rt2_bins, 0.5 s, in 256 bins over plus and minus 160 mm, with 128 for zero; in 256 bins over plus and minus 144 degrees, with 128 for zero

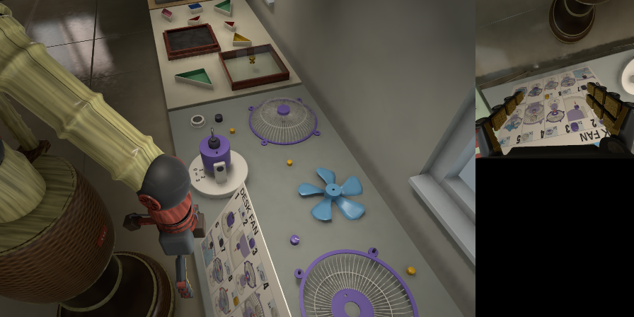R 539 -149 1031, 0 0 -100, -13 99 0, 131. Base. Camera 695 -426 1684, -9 66 -75, 99 9 -5

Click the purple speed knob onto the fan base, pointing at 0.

0 207 193 156 128 128 150 109 128 128 128
